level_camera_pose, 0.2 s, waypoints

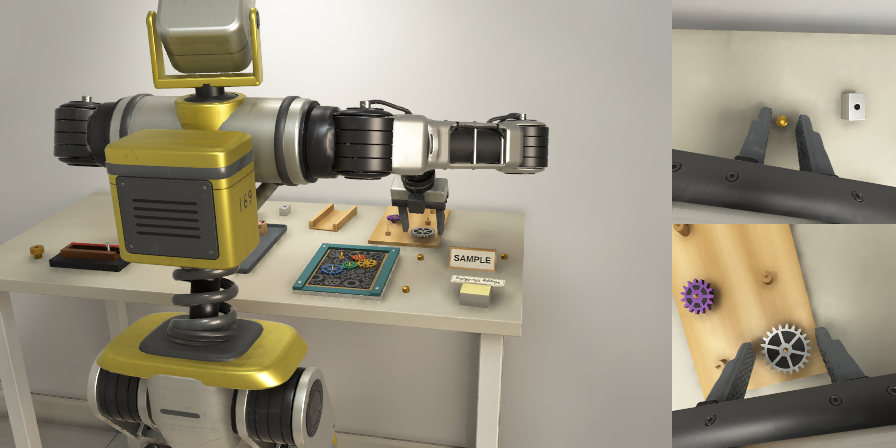R 168 554 1455, 12 92 37, 95 0 -31, 64. L -231 547 1662, 19 91 37, 89 0 -46, 27. Base. Camera 1387, -1 35 94, 100 3 0
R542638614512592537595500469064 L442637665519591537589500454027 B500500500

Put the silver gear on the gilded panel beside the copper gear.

R542638614512592537595500469047
